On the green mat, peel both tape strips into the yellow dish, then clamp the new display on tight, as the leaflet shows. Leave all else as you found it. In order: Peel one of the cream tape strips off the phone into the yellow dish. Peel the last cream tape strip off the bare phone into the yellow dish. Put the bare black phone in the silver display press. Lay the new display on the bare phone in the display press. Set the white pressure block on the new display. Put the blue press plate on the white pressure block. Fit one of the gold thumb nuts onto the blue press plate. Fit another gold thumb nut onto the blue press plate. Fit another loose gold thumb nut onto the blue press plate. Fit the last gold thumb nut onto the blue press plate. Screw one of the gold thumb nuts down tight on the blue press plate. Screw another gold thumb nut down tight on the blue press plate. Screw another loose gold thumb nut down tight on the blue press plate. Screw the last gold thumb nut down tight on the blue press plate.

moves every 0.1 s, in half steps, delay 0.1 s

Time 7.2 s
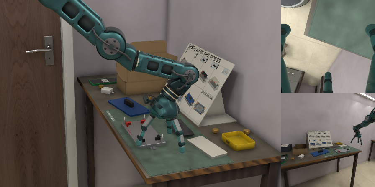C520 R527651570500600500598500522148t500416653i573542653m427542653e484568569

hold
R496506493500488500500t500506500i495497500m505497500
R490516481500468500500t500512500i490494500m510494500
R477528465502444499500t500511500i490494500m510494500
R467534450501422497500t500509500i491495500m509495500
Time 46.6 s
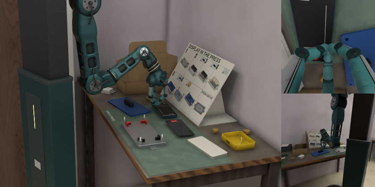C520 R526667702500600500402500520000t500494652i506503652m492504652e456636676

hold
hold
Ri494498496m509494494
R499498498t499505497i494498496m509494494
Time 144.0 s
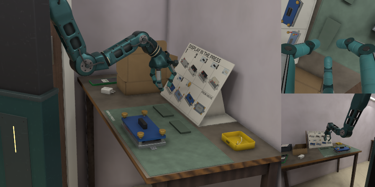C520 R528643686516598508406518472037t500473652i523514652m476514652e445608643

B439499522
B446499520
B454499517
R502502504 B465499513
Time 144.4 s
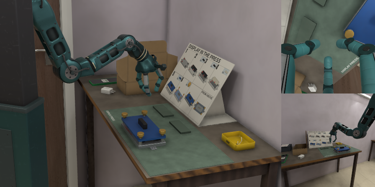C520 R517642671516598509407518467037t500473652i523514652m476514652e438608627

B477500508
R502502504 B489500503
hold
hold
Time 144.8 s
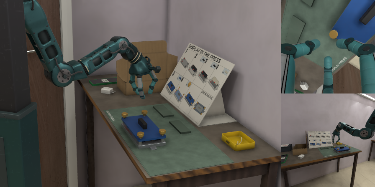C520 R511642663516598510408518465037t500473652i523514652m476514652e433608617

hold
hold
hold
hold
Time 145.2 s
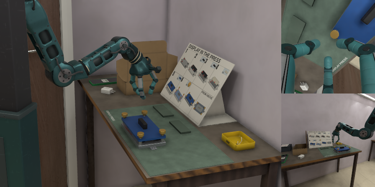C520 R512643664515598509408518465037t500473652i523514652m476514652e434608618

hold
hold
R504506500492506515500
R507510496486512530500
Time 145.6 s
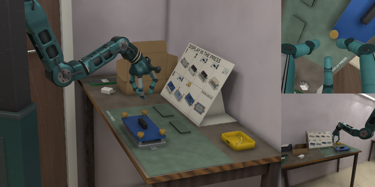C520 R511643664515599509408517465037t500473652i523514652m476514652e435607619

R511510494484508533500
R508514494485500531500
R504524495489494522500
R503536496494494514500
